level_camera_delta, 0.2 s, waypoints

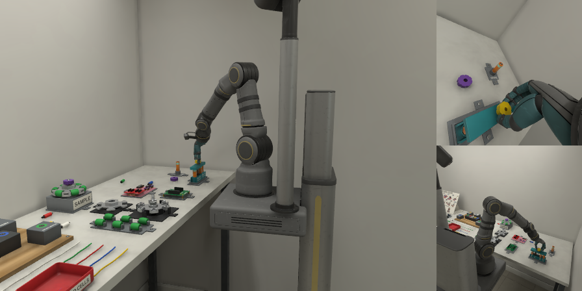R -91 337 1627, 0 100 -1, -19 1 98, 19, tips 13 23 104, 20 56 106, 5 54 105. Base. Camera 436, 0 16 99, 100 0 0

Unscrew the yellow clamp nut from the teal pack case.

R500500500501468500486t502518494i499489497m500491497 B500500500
